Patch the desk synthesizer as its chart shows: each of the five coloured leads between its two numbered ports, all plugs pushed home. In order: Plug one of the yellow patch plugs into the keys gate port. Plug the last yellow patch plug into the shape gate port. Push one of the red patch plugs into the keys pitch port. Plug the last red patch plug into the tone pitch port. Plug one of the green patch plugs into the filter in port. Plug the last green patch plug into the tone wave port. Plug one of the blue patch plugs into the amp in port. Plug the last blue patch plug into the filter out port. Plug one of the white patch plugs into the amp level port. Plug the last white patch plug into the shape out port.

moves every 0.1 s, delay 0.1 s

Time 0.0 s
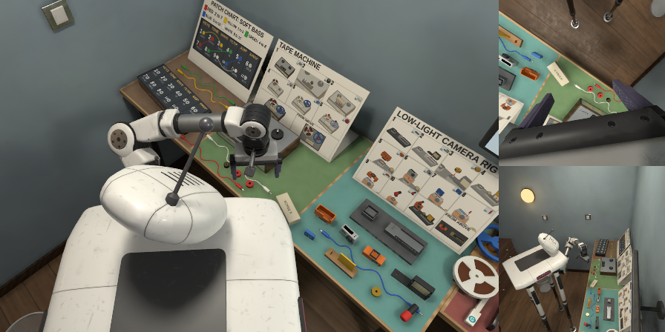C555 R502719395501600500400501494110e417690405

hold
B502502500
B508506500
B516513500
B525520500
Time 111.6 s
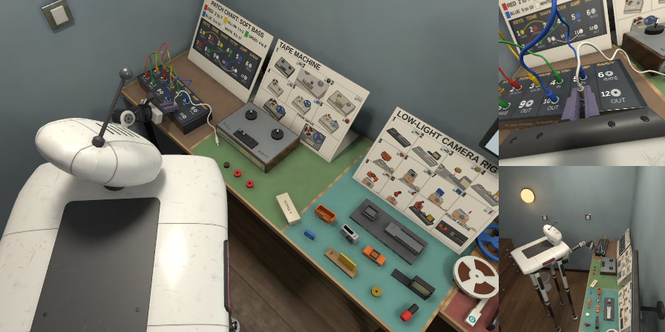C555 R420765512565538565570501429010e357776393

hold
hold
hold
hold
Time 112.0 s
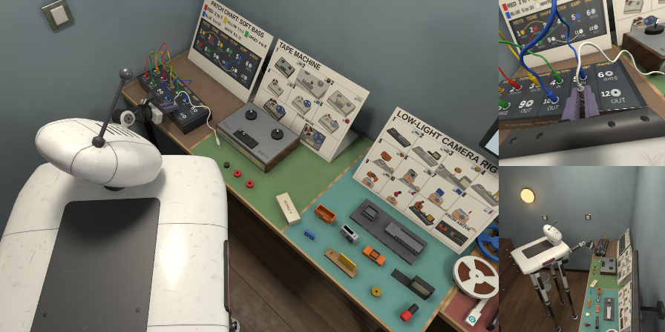C555 R420765512565538565570501429010e357776393

hold
hold
hold
hold
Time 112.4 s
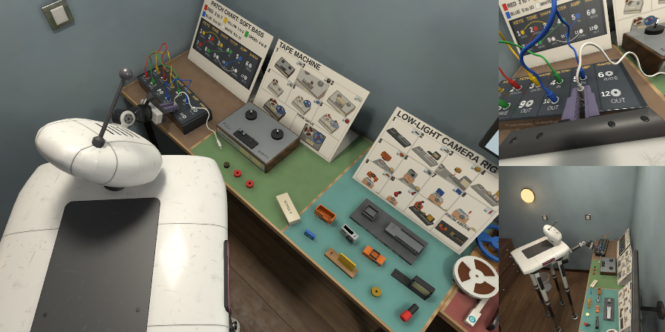C555 R420765512565538565570501429010e357776393

hold
hold
hold
R501507501
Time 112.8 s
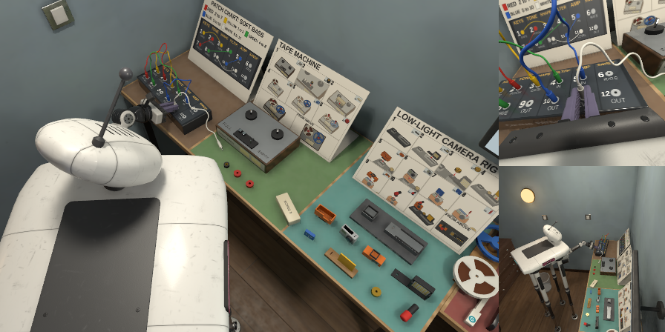C555 R420765512565538565570501429010e357776393

R501503501497500502514
R501502501
hold
hold
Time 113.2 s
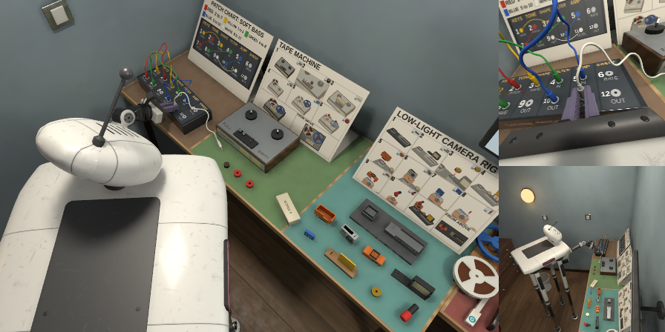C555 R420765512565540564570500429013e356774394

hold
R500500500
R499499499
R493495494
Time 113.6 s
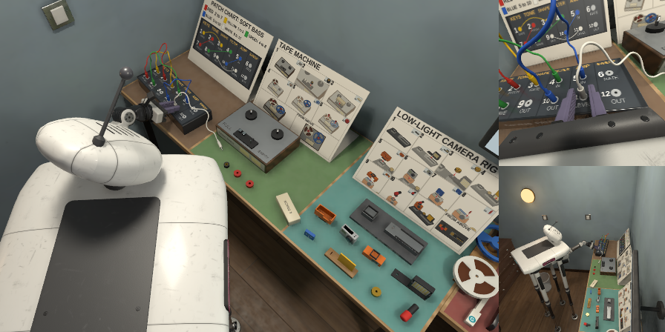C555 R420766512565541564570500429024e356774394

R487490487
R481485479499499500500
R481483474496498500500
R491480469489493501500
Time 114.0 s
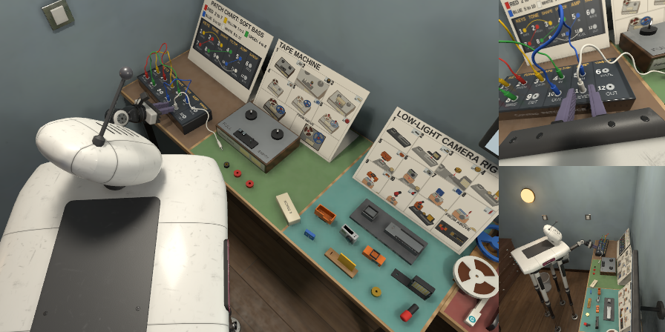C555 R413760505564542564571498430024e353772387

R505478467482488501500
R517479468478485501500
R522482472476484501500
R527487475476484501500
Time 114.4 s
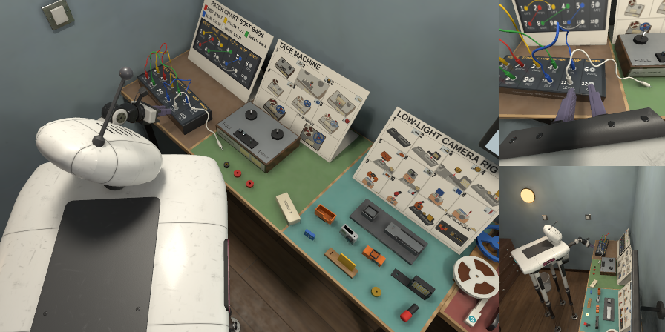C555 R418752492551561561583482448024e345754386

R531491476476483501500
R535497477476483501500
R538501478476484501500
R540505478476484501500
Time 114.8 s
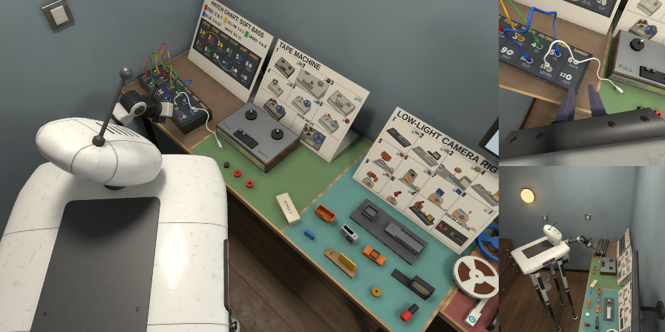C555 R433749483538580547593470477024e346734399

R542506479476484501500
R543507479477484502500
R543509480477484502500
R541515484476483501500
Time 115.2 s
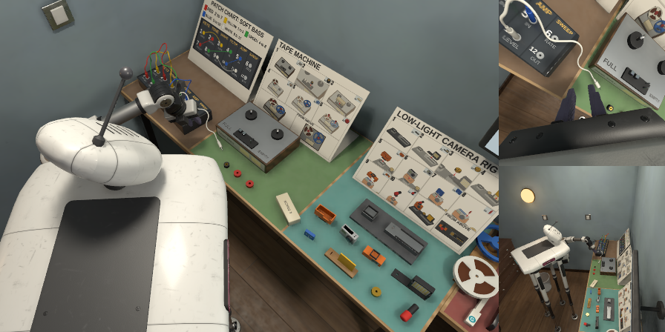C555 R450752474528592526595469508024e356719417

R537521490477484501500
R529527497481486501500e529505533
R521528502485490501500e522512525
R513524505490493500500e515511516
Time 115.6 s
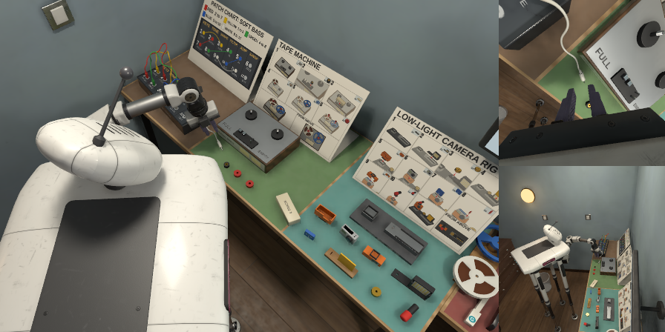C555 R463762472524597504591476534024e368719431

R508516504494496500500
R504508502
R501503501
R500501501500500500500
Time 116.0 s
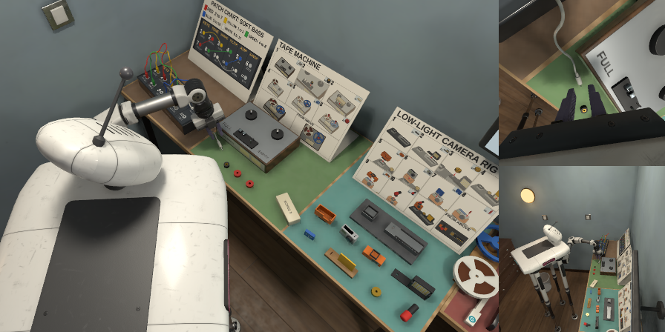C555 R465766474523597500590478539024e371721434

R500500500
R500500500500499500500
R501501501497493499500
R502503502494487499500
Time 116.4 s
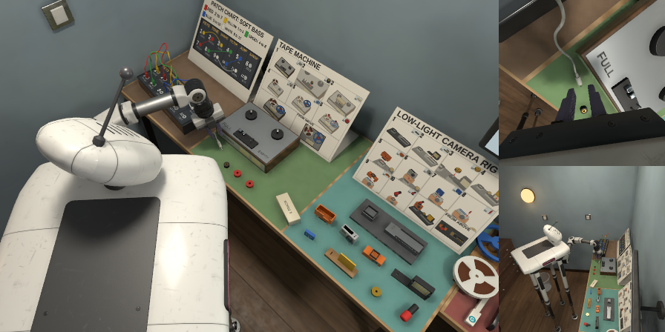C555 R465767474524597499588479543024e371721434

R503505502492483498500
R502507502493484498500
R501514501495489499500
R501521501
